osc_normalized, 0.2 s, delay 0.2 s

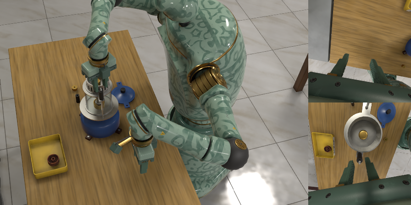R 486 117 294, 0 0 -100, -93 -38 0, 28. L 427 442 270, 0 -1 -100, 2 -100 1, 55. Base. Camera 636 1118 1361, -22 -62 -75, -96 28 5

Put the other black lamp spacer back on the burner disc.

[0.121, -0.246, 0.038, 0.000, 0.000, -0.074, 0.49, 0.000, 0.000, 0.000, 0.000, 0.000, 0.000, -0.01, 0.000, 0.000, 0.000]
